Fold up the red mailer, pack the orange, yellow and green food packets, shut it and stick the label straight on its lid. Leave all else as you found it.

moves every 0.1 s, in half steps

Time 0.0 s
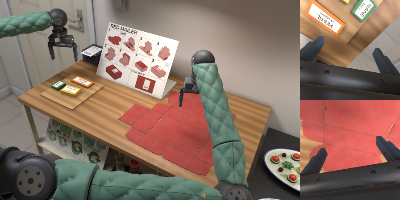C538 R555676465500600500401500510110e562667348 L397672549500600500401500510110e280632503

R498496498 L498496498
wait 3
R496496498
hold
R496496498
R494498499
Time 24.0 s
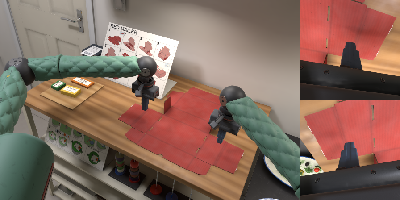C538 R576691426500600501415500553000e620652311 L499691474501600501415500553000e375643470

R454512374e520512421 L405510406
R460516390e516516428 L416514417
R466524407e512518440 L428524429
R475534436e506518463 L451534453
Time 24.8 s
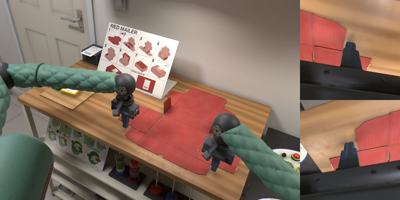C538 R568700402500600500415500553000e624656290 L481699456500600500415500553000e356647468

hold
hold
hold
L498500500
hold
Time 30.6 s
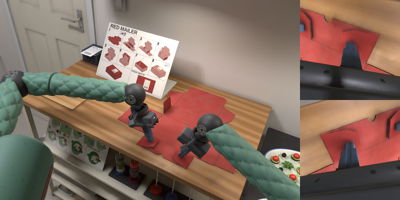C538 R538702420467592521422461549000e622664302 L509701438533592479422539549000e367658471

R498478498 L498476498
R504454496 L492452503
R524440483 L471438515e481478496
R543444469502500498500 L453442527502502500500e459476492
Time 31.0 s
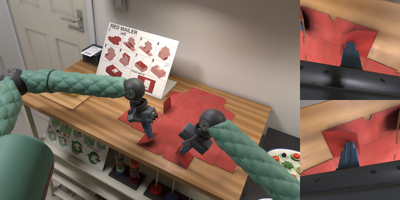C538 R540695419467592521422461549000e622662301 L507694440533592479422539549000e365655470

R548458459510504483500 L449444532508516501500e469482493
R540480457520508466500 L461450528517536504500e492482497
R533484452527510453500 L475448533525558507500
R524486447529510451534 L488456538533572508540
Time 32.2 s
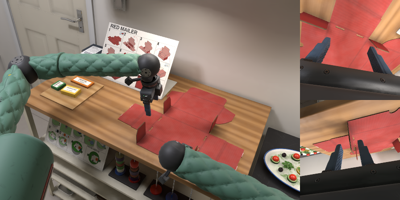C538 R542687403536573558415499553034e623651297 L510676464511598515538482591084e380640470

L516492514516534502500e520496500
R498496498
hold
hold
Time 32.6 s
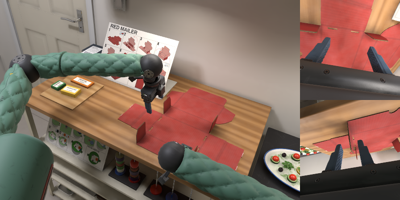C538 R542687403536573558415499553034e623651297 L513675466513597520551476582084e381639470

hold
hold
R507512511
R517528524
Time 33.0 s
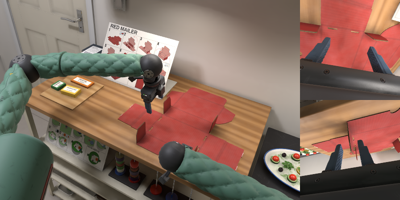C538 R543688405535573558415499553034e623652297 L513675466513597520551476582084e381639470

R522540532e501526506
R522542534e499522508
R514536533500500498500
R507528525
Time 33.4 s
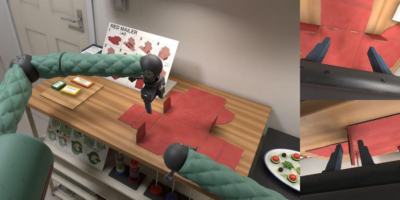C538 R547697412536573558415500553034e623656298 L513676466513597520551476583084e381639470

R500512516
R499504506500500500466
R498498500
hold
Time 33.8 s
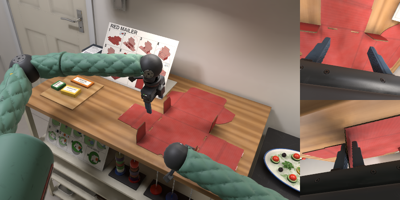C538 R548698413536573558415500553002e623657300 L513675466513597520551476582084e381639470

hold
hold
R500494500492500505500
R500492502483500510500
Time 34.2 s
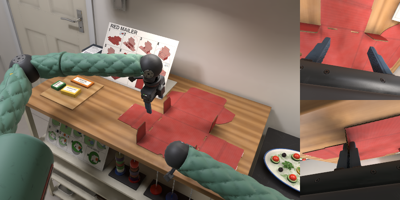C538 R548698413534576555415500553002e623657300 L513675466513597520551476583084e381639470

R503488506472500517500
R505484511458500525500
R508482515447502532500e490480541
R508482517442502537500e486482554
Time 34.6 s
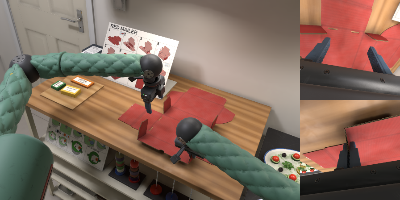C538 R549695416518594529415500553002e621653304 L513675466513597520551476583084e381639470

R510486519438502539500e483492564
R510488521434500541500e480506575
R513492523434500541500e475512583
R513496523432500542500e471516588 L498498500
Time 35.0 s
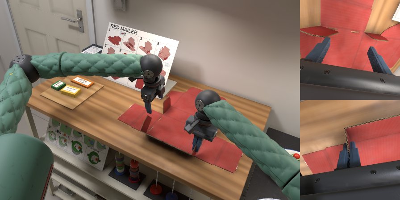C538 R552693420490598484415499553002e618652317 L513676467513597520551476583084e381639470

R513502523436500539500e467494586
R510506521440500537500e463468583
R510508519447500532500e460462579 L498504496
R510508515455500527500e464488572 L498512496
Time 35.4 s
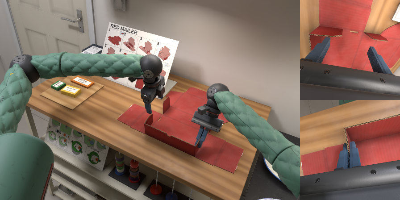C538 R555693425466577446415500553002e611646332 L512676467513597520551476583084e381639470

R507508511466500520500e472510557 L498518498
R503506506475500515500e479518545 L498520498
R500504502489500507500 L500512498
hold
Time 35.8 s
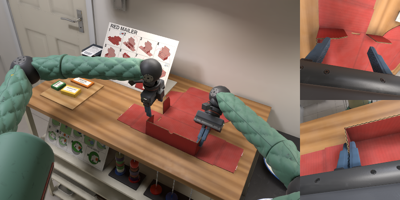C538 R556694427460565435415500553002e607647339 L513680467513597520551476582084e381641470

hold
L498496498
R498502496
R499502490 L499498494
R498502482 L501498488
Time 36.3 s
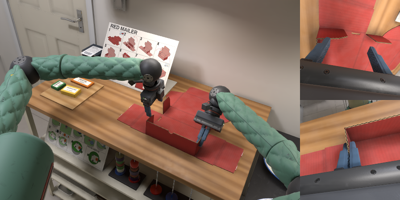C538 R556694426460565436415500553002e608647339 L512680466513597520551476583084e381641470

R497502476 L500496486
R498502478 L501496488
R498502486 L499496492
R497502492
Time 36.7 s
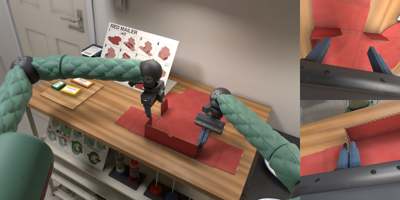C538 R556694423460565436415500553002e609647336 L513680464513597520551476583084e381641470

hold
L500498498
hold
hold
L500496496
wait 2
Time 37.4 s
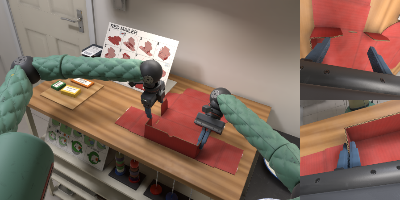C538 R556694423460565436415500553002e609647336 L513680464513597520551476583084e382641470

hold
R499502494500504500500
R499502494500510500500
R499502494500512500500
R499502494500510498500
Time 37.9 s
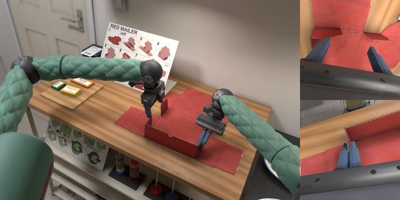C538 R556694423456565438418499558002e610647334 L513680464513597520551476583084e382641470

R499502494500506498500
hold
hold
R498502496500498500500 L489498487502494500500
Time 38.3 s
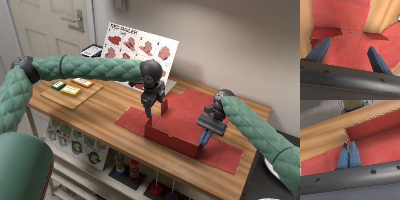C538 R556694423454565439420500560002e611647333 L513680464513597520551476583084e382641470

R496502496500494500500 L480502478502490500500
R496502496502492498500 L484508480500492500500
R496502498502492498500 L493514493
R496502498500492500500e490504519 L498516498
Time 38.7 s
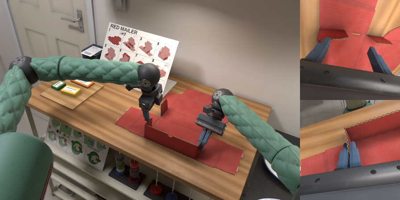C538 R556694423457565437417500556002e610647334 L510682461512597521547476585084e380641470

R498502498500492500500 L500512498
L500504500
L504502502500502500500
L507502505502506500500
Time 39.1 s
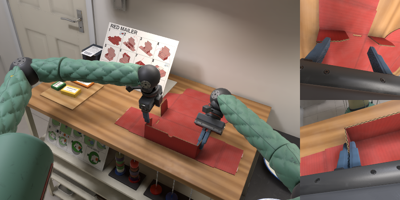C538 R556694423459565436416500554002e609646336 L510683461512597520548477585084e380642471

L511502509502508500500
L511502511502506498500
L511502511502506498500
hold
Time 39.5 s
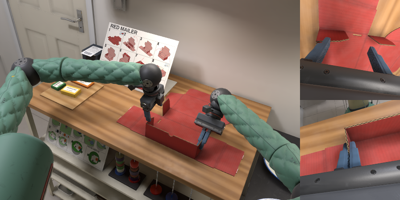C538 R556694423459565436416500554002e609647336 L512683463513597520552477582084e382643471

hold
hold
R498498498500500500500
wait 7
R498498498500500500510
